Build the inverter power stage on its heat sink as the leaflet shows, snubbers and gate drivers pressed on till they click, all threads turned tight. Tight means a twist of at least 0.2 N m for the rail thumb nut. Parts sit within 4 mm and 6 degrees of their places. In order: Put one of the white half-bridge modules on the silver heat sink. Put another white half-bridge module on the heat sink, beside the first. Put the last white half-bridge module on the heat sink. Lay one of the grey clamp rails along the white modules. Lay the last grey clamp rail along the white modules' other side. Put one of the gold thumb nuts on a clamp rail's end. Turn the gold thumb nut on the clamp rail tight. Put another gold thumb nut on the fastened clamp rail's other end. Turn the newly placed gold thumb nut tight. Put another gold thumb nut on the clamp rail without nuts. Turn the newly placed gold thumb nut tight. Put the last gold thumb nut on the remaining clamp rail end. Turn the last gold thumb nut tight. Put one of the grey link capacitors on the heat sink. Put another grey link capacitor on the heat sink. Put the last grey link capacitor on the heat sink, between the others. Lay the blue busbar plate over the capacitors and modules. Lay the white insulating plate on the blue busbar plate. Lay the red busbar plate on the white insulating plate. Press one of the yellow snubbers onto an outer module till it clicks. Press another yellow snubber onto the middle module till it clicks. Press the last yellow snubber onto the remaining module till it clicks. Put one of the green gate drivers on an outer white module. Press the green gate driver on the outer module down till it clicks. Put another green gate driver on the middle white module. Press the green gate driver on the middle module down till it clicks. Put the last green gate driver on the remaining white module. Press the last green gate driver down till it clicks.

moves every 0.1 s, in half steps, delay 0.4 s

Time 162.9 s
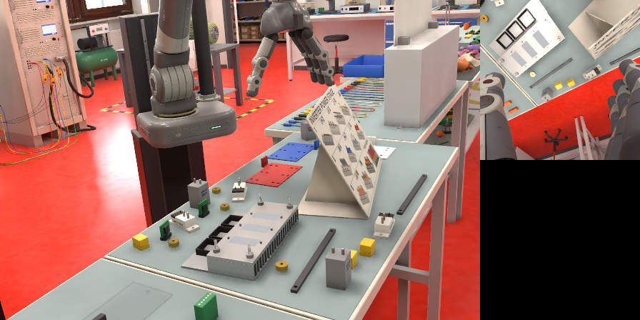C519 R524557546500600500592500540152t500408676i530590678m500590678r470590678e463484624

Ri500527483r500527483
Ri500521485r500521485
Ri500513490r500513490
Ri500507494r500507494
hold
Rt500501500i500501499m500499500r500501499
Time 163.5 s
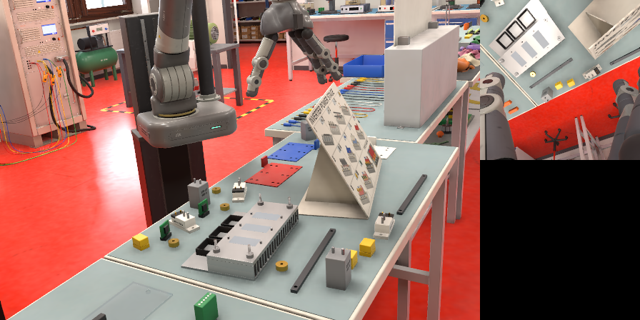C519 R524557546500600500592500540152t500407676i530618663m500590678r470618663e463484624

R512494496500494500500t500509500m500491500
R533484491500486500500t500512500m500488500
R563500482500476500500t500511499m500489499
R589532475500466500500t500509499m500490499
R601562471500462500500t500507500m500489500
R600578473500462500500t500507500m500488500
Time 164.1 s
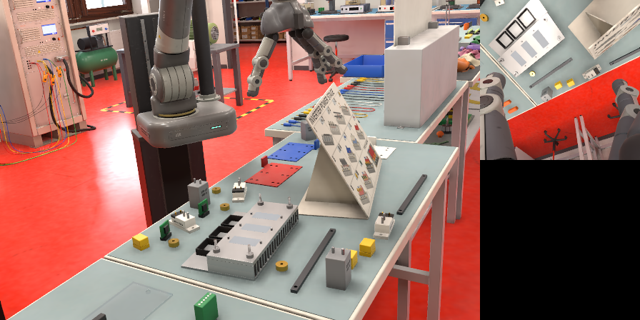C519 R526556546500600500590500543147t500413677i530625657m500584679r470625657e465486622

R590588476498464499500t500507500m500488500
R583596476498466499500t500507500m500488500
R575604478498470499500t500508500m500488500
R568612481498472499500t500508499m500488500
R558616486499476497500t500509500m500495500
